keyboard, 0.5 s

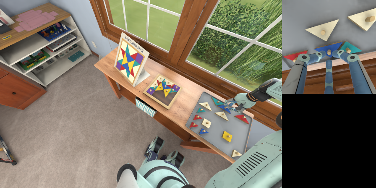R 629 636 217, 0 100 -1, -13 1 99, 21, tips 0 -18 146, 16 9 146, -16 9 146. Base. Camera 689, 0 90 44, 100 0 0

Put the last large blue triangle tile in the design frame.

> a1 f11
